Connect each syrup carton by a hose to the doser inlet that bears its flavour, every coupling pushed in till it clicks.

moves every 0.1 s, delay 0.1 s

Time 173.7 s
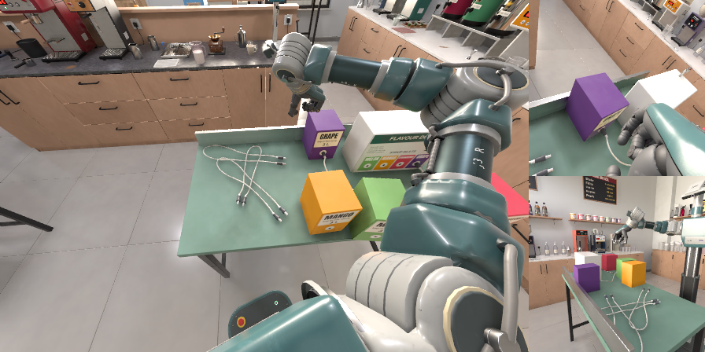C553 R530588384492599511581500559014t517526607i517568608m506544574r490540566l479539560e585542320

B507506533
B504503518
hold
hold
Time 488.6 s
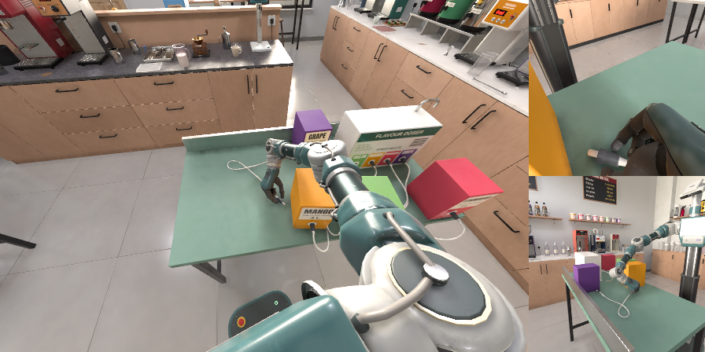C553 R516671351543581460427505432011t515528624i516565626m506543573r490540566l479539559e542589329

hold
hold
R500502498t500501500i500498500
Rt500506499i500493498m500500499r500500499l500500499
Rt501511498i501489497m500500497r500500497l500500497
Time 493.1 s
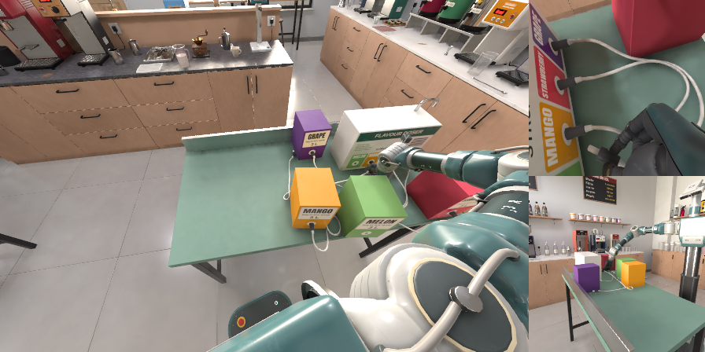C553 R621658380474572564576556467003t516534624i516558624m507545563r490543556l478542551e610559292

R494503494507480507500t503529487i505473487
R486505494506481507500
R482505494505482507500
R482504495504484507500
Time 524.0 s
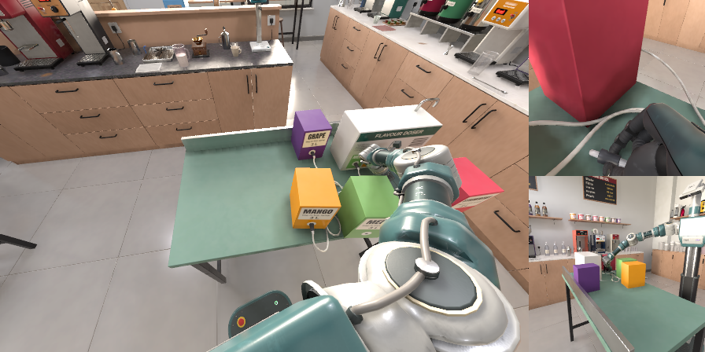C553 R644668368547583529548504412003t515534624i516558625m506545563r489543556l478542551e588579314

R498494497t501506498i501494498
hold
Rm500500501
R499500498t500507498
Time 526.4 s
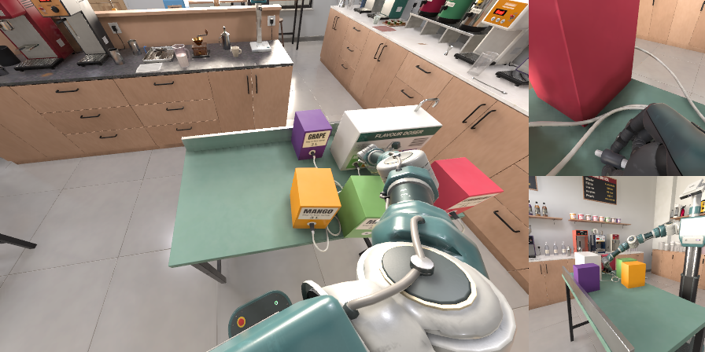C553 R644671369550583526542503409008t515530624i516562624m506545564r489543556l478542551e583585316

Rt499500500i500504501m500498507r501498507l501498506
R498499498500501502500i499503500
R498498499499503505500t500499500m500499506
R498497499497504506500t500498501i499502501
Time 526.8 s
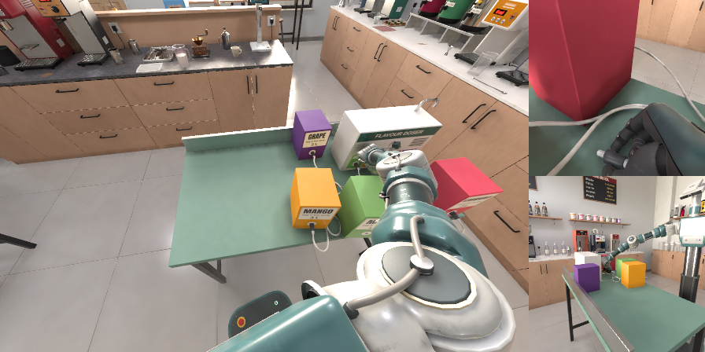C553 R644670369549584525541504409008t515531624i516563625m506543570r490541562l479540556e582585316

R496497496498503506500m500500502r500500502l500500502e462534507
R495498494499502503500m500500502e476521502
R496498494i499502500m500500502r500500502e494506500
Rm500500502r500500502l500500501e502500499
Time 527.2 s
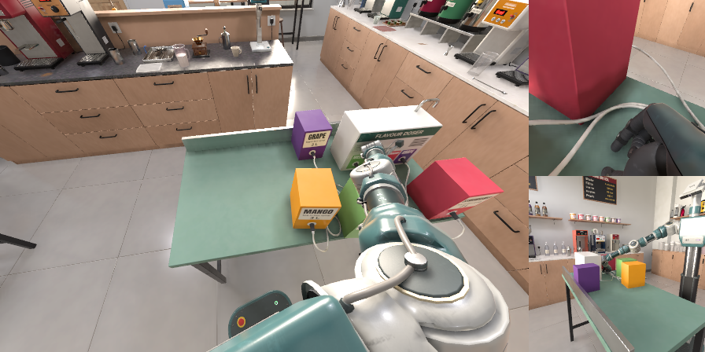C553 R644670369544587521537504407010t515529625i515564625m507543572r490541564l478540558e571595318

Rm500500502
Ri499503501
Rl501499501
R499496500501499500500t500498500i499505501e513489500
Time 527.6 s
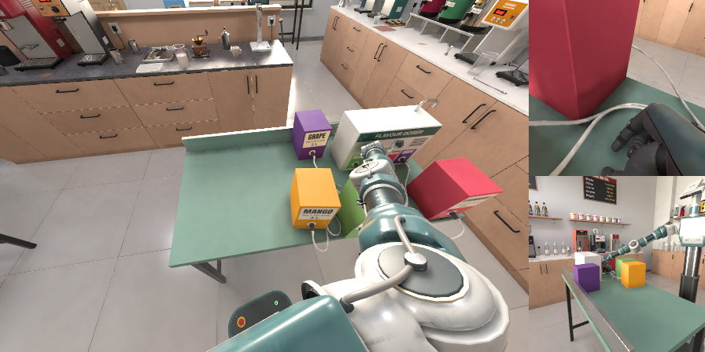C553 R644670369544587521537504407010t515529625i515564625m507543574r490541566l478540559e570596318

R501493503503497500500e533470498
R500492498504496501500i500504500
R497489490506494502500i500501500
R495486490510490503500i500499500
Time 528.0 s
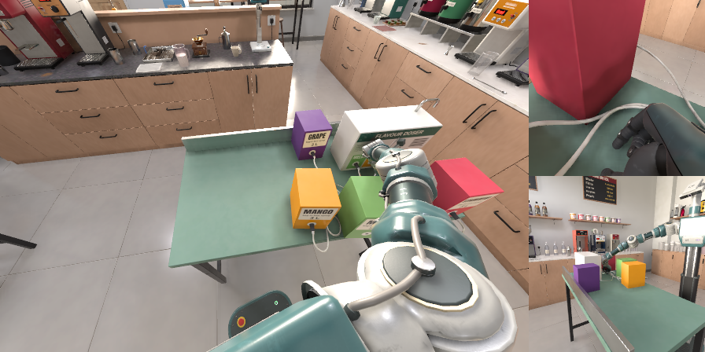C553 R644669369543586526540507409014t515527625i515569626m507543574r490541566l479539560e582585316

R493481495513487504500
R490478501513486506500
R488477504512485507500
R488477506512484507500
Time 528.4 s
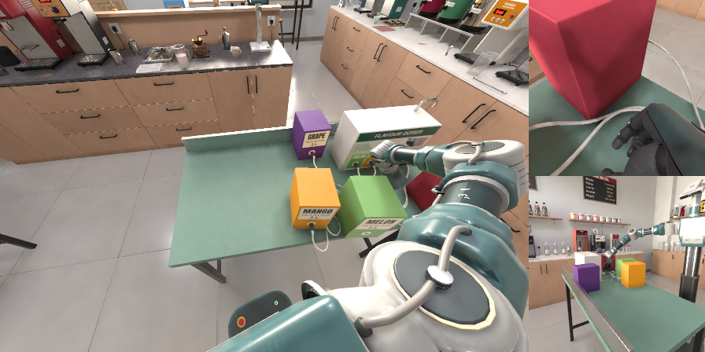C553 R641661370531583547555525420014t515527625i515568626m507543574r490541566l479539560e601567305

R489479505511485506500
R492483503508489505500
R494489502505493504500
hold
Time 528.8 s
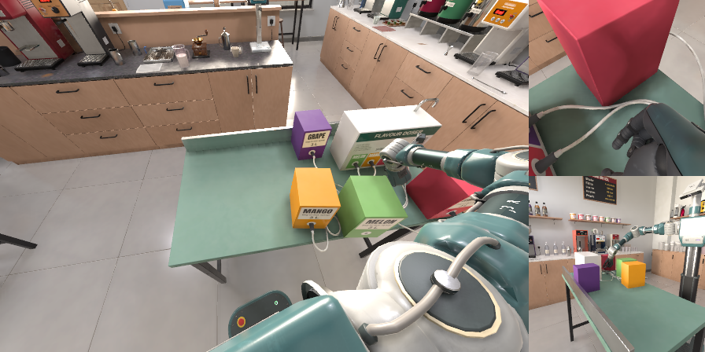C553 R637653373515577562565539435014t515527625i515568626m507543574r490541566l479539560e610560293

hold
hold
R499499498
R497498498500501500500
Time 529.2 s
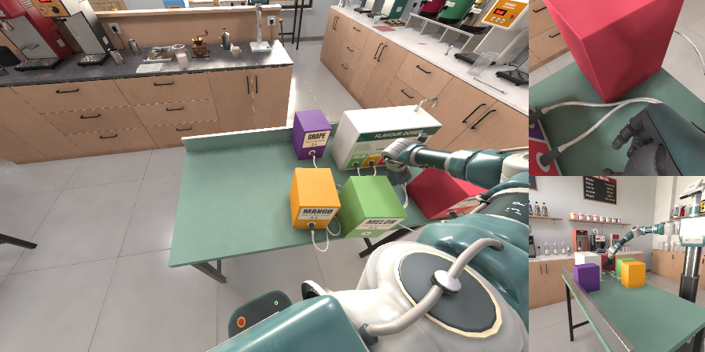C553 R637653373513577563566541437014t515527625i515568626m507543574r490541566l479539560e611559291

R492498498499505501500
R484499498499511502500
R476499499499517504500
R471499500498520505500
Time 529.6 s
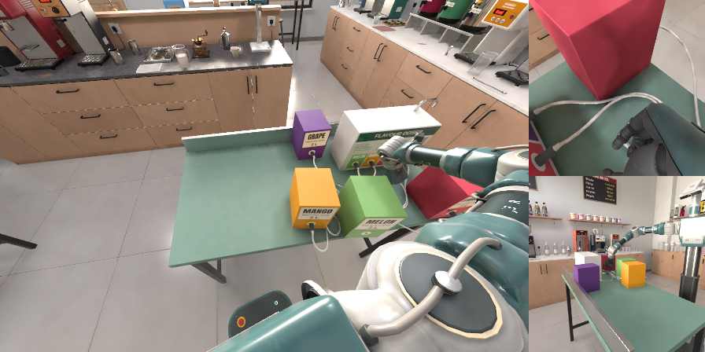C553 R632653373518578561558542430014t515527625i515568626m507543574r490541566l479539560e610560293

R470499499498521505500
R472499499499520504500
R477499498500516504500
R484499499500511503500
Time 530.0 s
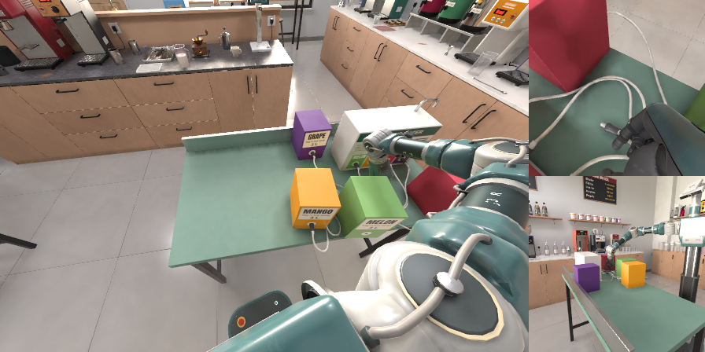C553 R622653372529580552533543416014t515527625i515568626m507543574r490541566l479539560e606562299

hold
R498499499500502500500
hold
hold
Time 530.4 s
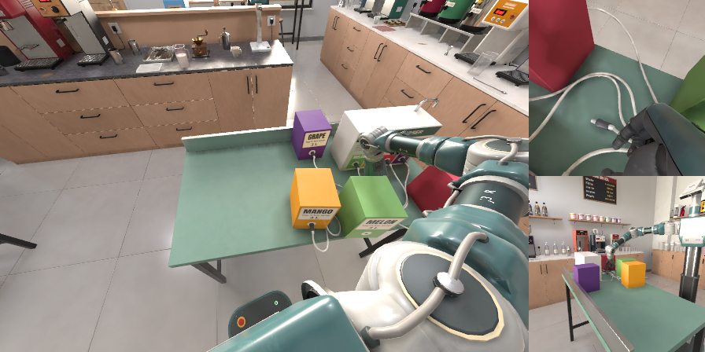C553 R619653373531581550525544414014t515527625i515568626m507543574r490541566l479539560e604562301

R502502495498500501500i500499500
R506505492495500503500
R510510487492501505500
R514514484490502506500
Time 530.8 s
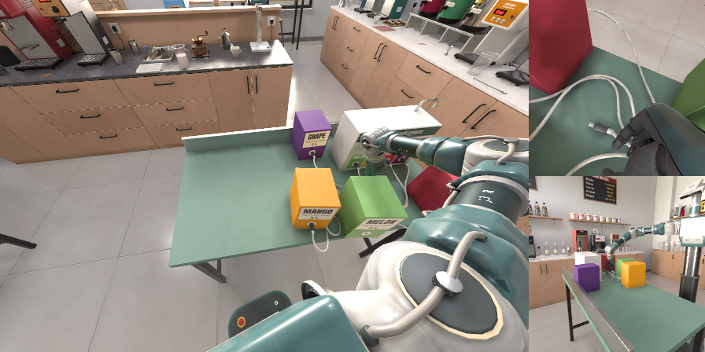C553 R621654371529584546524541412014t515527625i515568626m507543574r490541566l479539560e604563302

R516515482489503507500
R515515484490503507500
R511514488493502505500
R508514492495501504500
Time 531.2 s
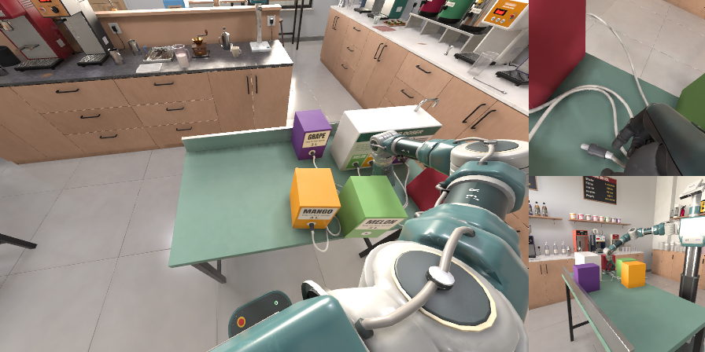C553 R627661364522592533517529406014t515527625i515567626m507543574r490541566l479539560e602565304

R505513497
R503512501
R501509502
R500506501
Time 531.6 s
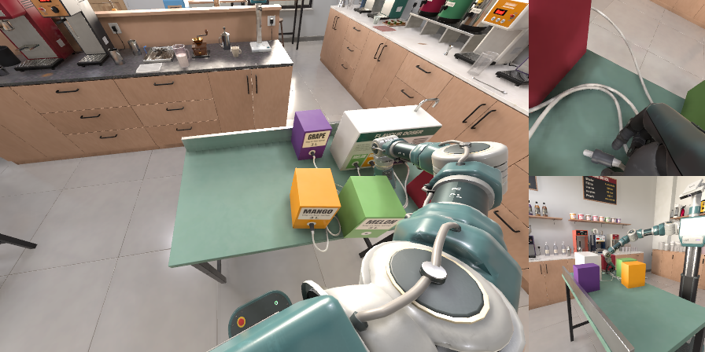C553 R629667364520593530516527405014t515527625i515567626m507543574r490541566l479539560e599570307

R500503499
R500500498
hold
hold
R499499499500501500500t500502500i500497500
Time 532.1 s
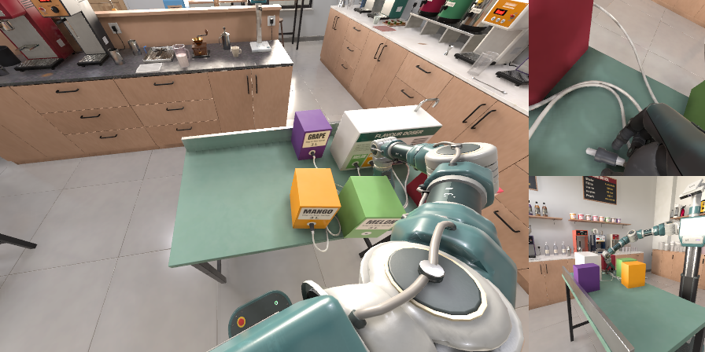C553 R629668364520593530516527405014t515527625i515567626m507543574r490541566l479539560e597571308

R500500500t500504500i500495500
Rt501506500i501492500
Rt500506500i501492500
Rt500506500i501492500
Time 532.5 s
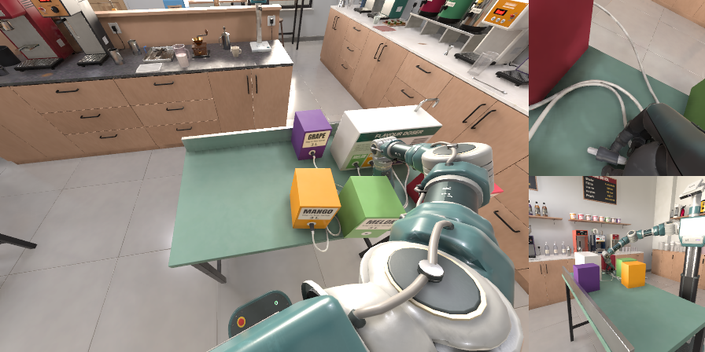C553 R630669365520593529515527405006t515531625i515562626m507543574r490541566l479539560e596572309

Rt500506499i501494499
Rt501509497i502489496m500500499r500500499l500500499
Rt502518493i503481492m500500497r500500497l500500497
Rt503525490i505475488
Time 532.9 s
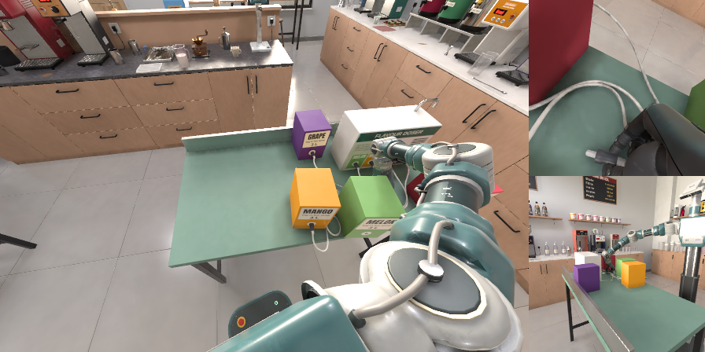C553 R630669365520593529515527405003t515533625i516558626m507543574r490541566l479539559e596572309

Rm500500497r500500497l501500497
Rt503525490i505475489m500500497r500500497l501501497
Ri505476489m500500497
Rm500500497r499500497l500500498
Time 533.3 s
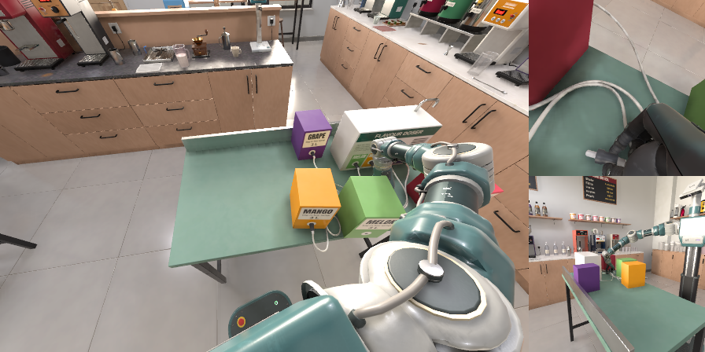C553 R630669365520593529515527405002t515534624i516557626m507544570r491541562l479539555e596572309

Rm500500497r499500497l500500498
R499497498
R500493498501497498500m500500497r500501497l500501498
R499488497503494496500
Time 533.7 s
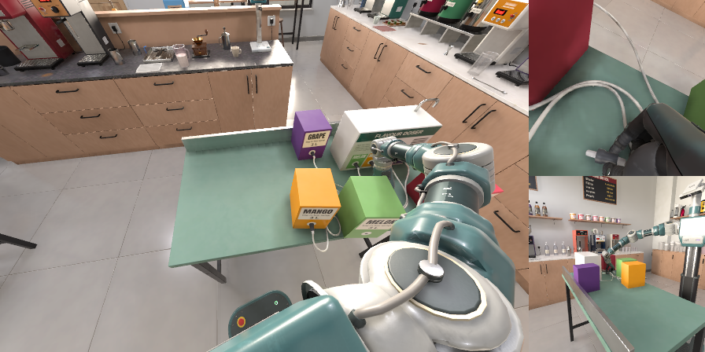C553 R630668365520593529516527405002t515534624i516557626m507544567r490540559l479540553e596572309

R499482497506489494500m500500497
R499478499508486492500m500501498r500501499l500501499
R498479503509483493500
R498484508509482495500
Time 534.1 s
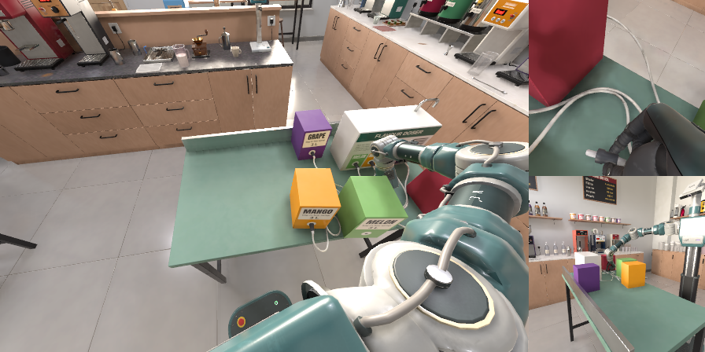C553 R630661365523588541534532411002t515534624i516557626m507544564r490542557l478541552e603565302

R499489512508481497500m500501499r500501499l500501499
R499491514508480499500
R499491513509480500500
R500491513509480500500
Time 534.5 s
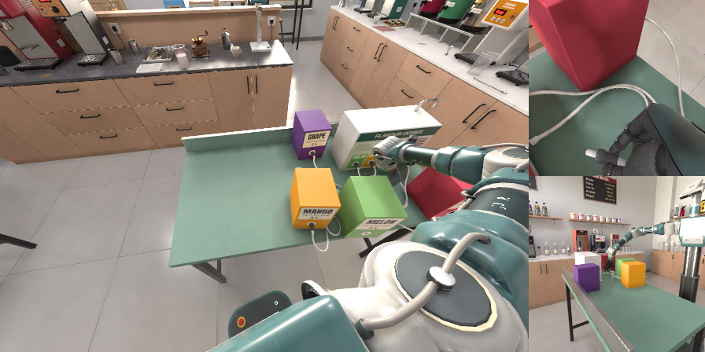C553 R629657371512582556557540429003t515534624i516557626m507546563r490542556l478542551e608561296

R500492513509481500500
R500492513508482501500
R500493510506485502500
R500494507505489501500
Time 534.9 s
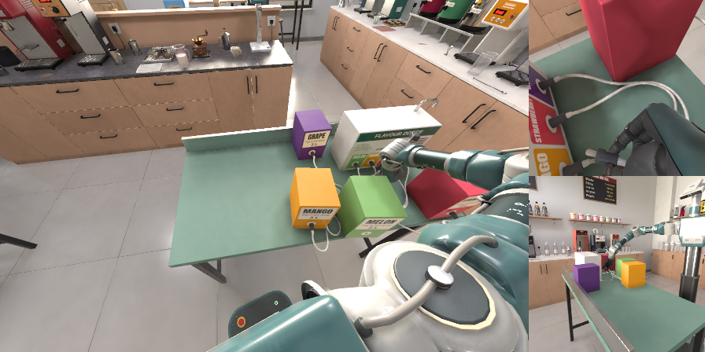C553 R628653378495575566573548451003t515534624i516557626m507546563r490543556l478542551e611559291

hold
R499498500501498500500
R500499498
hold
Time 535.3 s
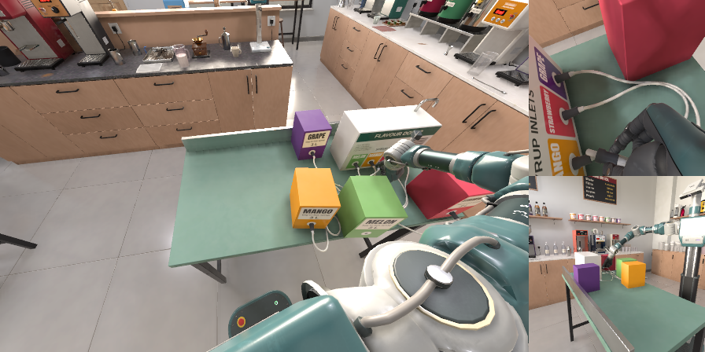C553 R628652379490573568576550458003t515534624i516557626m507546563r490543556l478542551e612558289

hold
hold
R499500498
hold
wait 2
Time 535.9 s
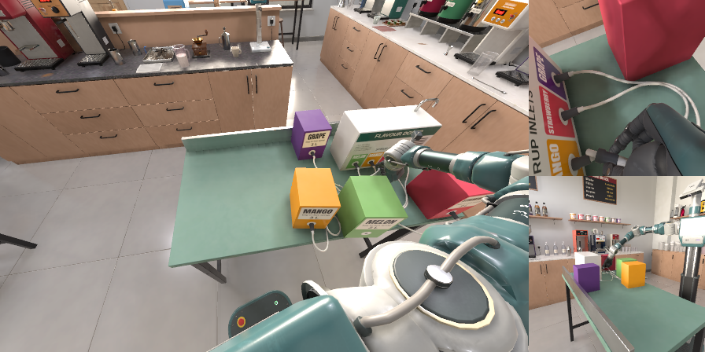C553 R628653379490573568576550458003t515534624i516557626m507546563r490543556l478542551e612558289

B499502497
B497507487
B495514472
B493522457
B491529445
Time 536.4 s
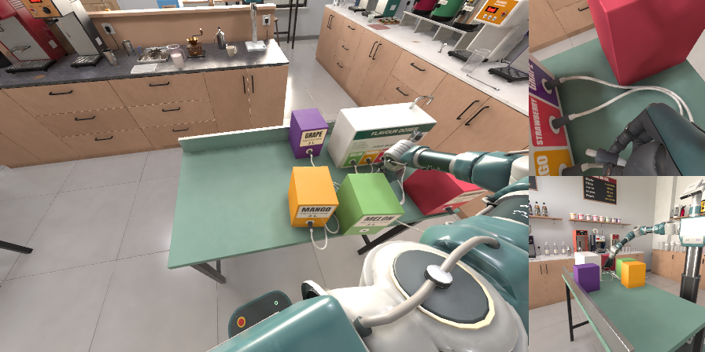C553 R628653379490573568576550458003t515534624i516557626m507546563r490543556l478542551e612558288

B489535435
B487538428
B487540424
B488540423
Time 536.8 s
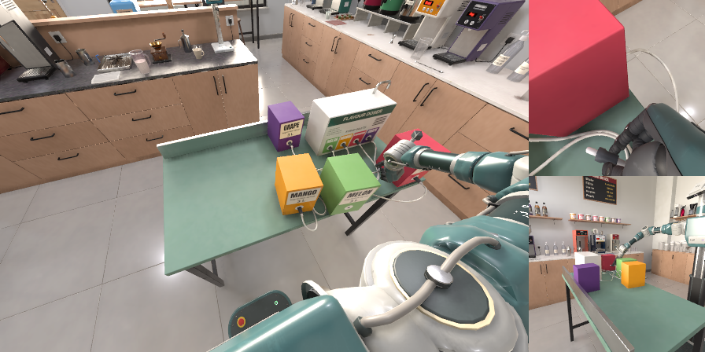C553 R628653379490573568576550458003t516534624i516557626m507546563r490543556l478542551e612558289

B488540424
B489537429
B490532438
B492526449
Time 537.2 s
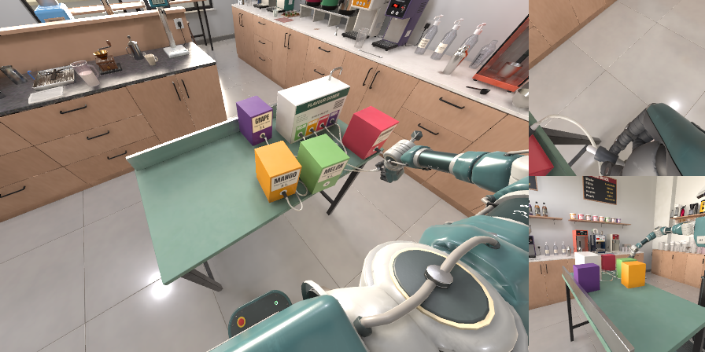C553 R628653379490573568576550458003t518534624i516557626m507546563r490543556l478542551e612558289

B493520461
Rt499524490 B495513475
B498505489
hold
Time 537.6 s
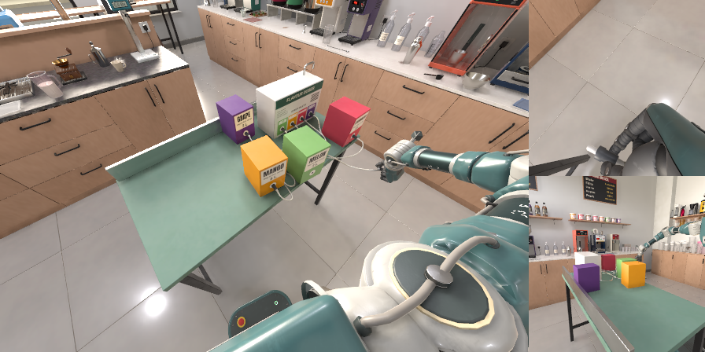C553 R629653380490573568576550458003t518534624i516557626m507546563r490543556l478542551e612559290

hold
hold
hold
hold
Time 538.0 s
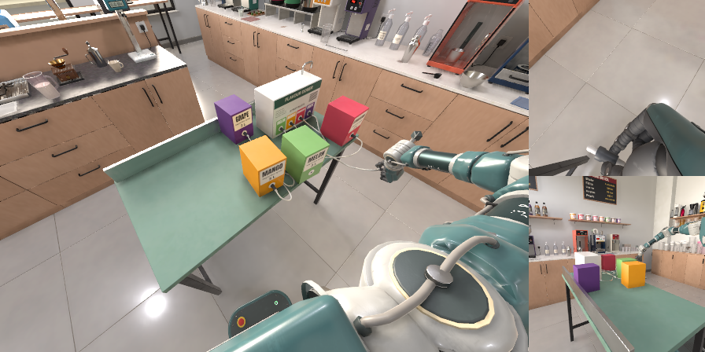C553 R628653379490573568576550458003t517534624i516557626m507546563r490543556l478542551e612558289

hold
hold
hold
hold
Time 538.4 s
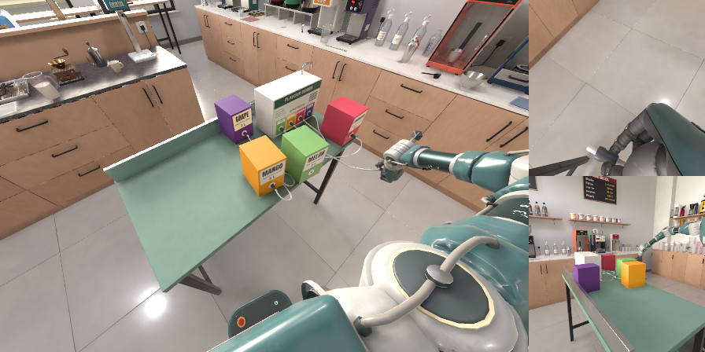C553 R628653379490573568576550458003t517534624i516557626m507546563r490543556l478542551e612558289

Rt498524490
R497499497500498500500t499530487i506471485
R492499494500495500500t499531486i506470484
R486499490501491500500t500531486i506469484
R478499485501486499500
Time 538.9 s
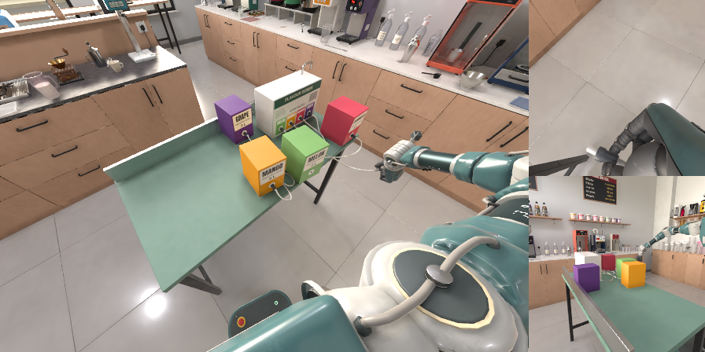C553 R627653379488573567577550460002t516534624i516557626m507546563r490543556l478542551e612558288

R472500482501481499500
R468500480502479499500
R467500480502478500500
R466500480501478500500
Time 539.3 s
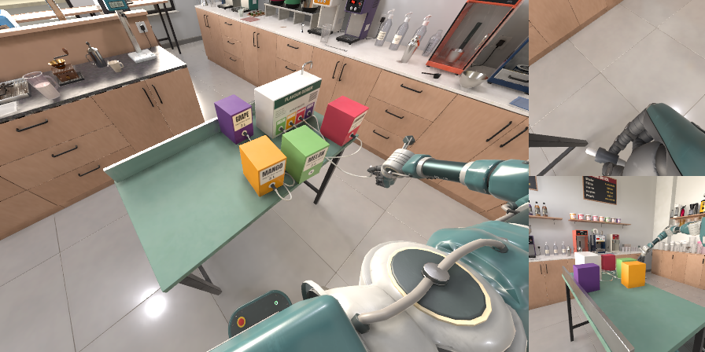C553 R616653372473572564585549481002t516534624i516557626m507546563r490543556l478542551e615555282

R466501480501477500500
R466501480502477500500
R464502484502479500500
R462504488501481500500
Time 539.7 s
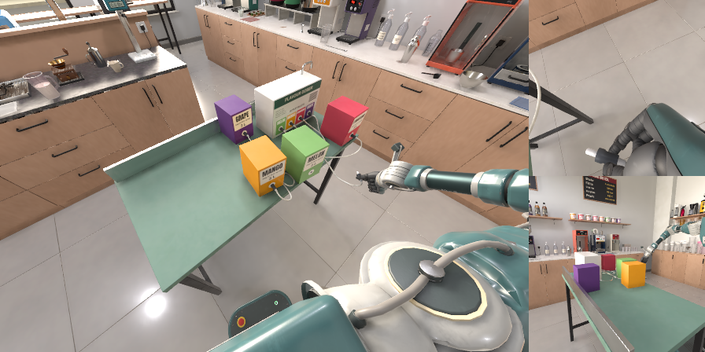C553 R602654364454571553587549510002t515534624i516557626m507546563r490543556l478542551e617552277

R458507494501482500500
R456509499501483500500
R454509503501485500500
R454509504501486500500
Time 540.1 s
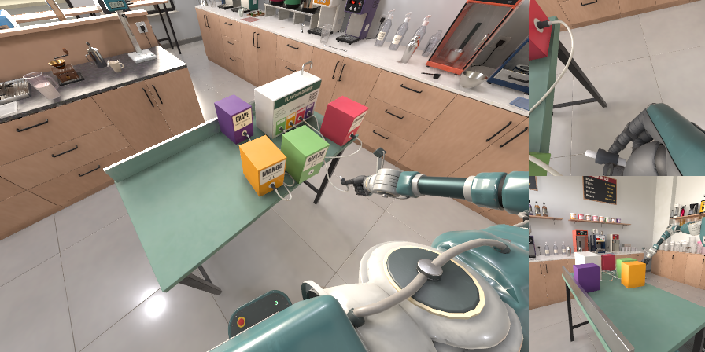C553 R585656361442570541581548533002t514534624i516557626m507546563r490543556l478542551e616553280

R458508506501488500500t505531486
R465507509501491499500
R475504510501495499500
R485501508
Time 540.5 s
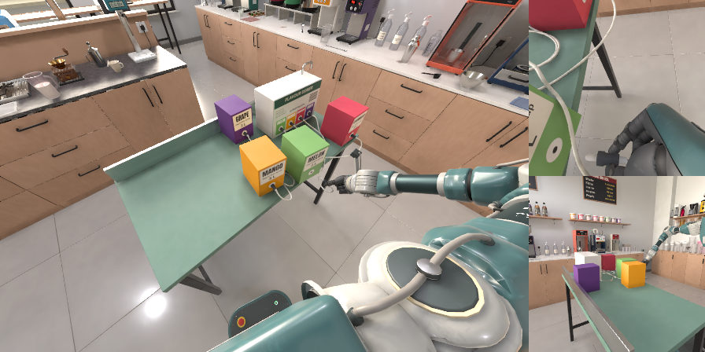C553 R568660364436571531575547547002t512535624i517557626m507546563r490543556l478542551e613558288

R493499505500499500500t507530486
hold
hold
hold
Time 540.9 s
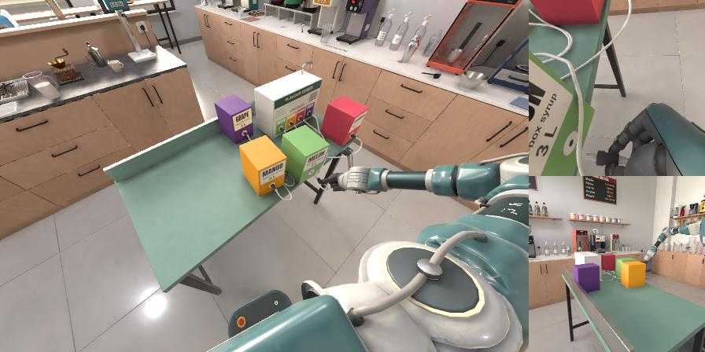C553 R564661366436571529574547549002t513535624i517557626m507546563r490543556l478542551e611560290

Rt507530486
hold
R500499499
hold
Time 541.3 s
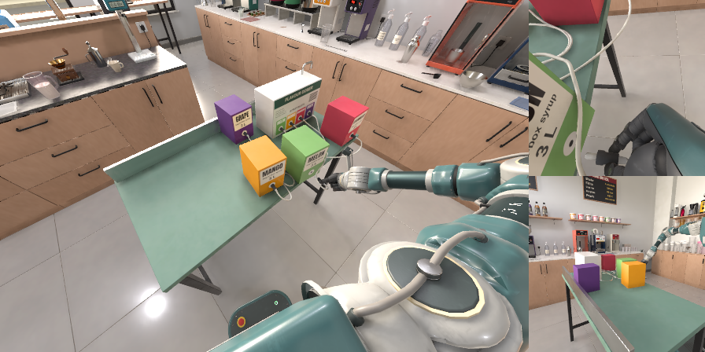C553 R564661366436571529574547549002t513535624i517558626m507546563r490543556l478542551e611560290

R500499499
Rt507530486
hold
R499499499
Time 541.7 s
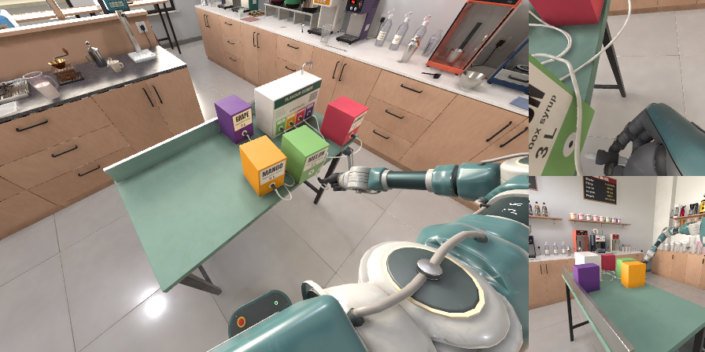C553 R564661367436571529574547548002t514535624i517558626m507546563r490543556l478542551e611560290

R499500500500502500500
R498500502499503499500
R496501505498505498500
R494501507498507498500
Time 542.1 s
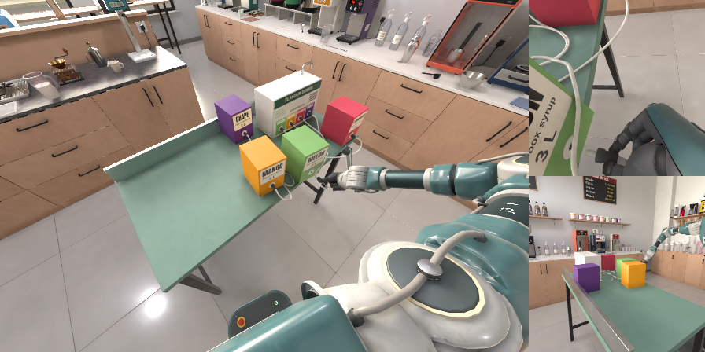C553 R564661368437571531576547546002t516535624i516558626m507546563r490543556l478542551e611560291

R495501506498507499500
R497500503498505499500
R498499501
R499499499
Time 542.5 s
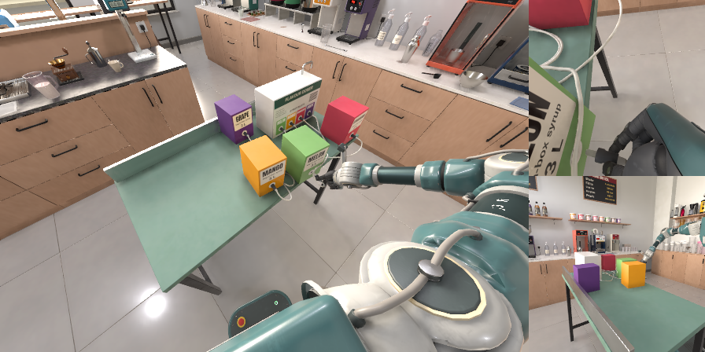C553 R562662370441573534580547538002t516535624i516558626m507546563r490543556l478542551e609562294

hold
hold
R498499500501498500500
R497500501501495500500
R497500502501494500500
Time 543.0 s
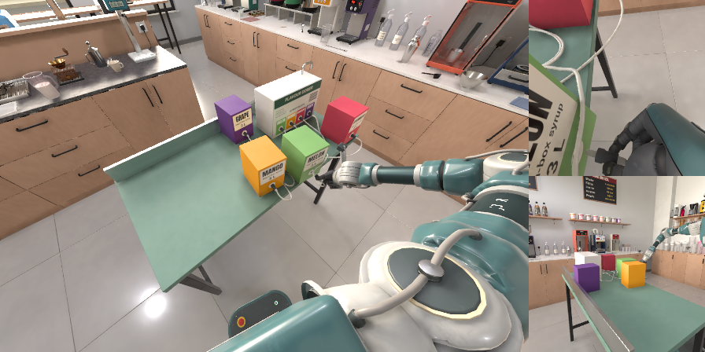C553 R562661371440573533579547539002t516535624i516558626m507546563r490543556l478542551e609562295

R498500502501495500500
R498499501
hold
hold
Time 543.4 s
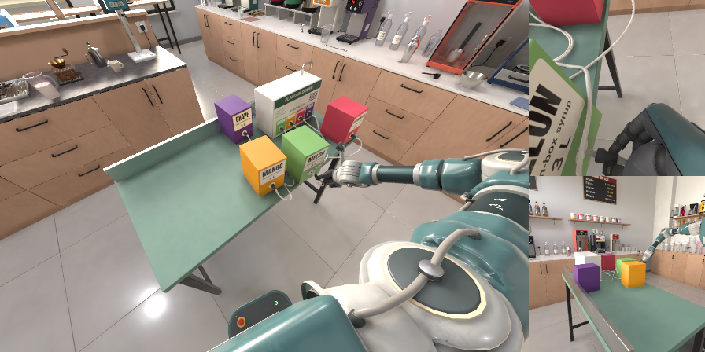C553 R561662372438573530577547544002t516535624i516558626m507546563r490543556l478542551e609562295

hold
R498499499
hold
R497499500
R497499502
R497499503
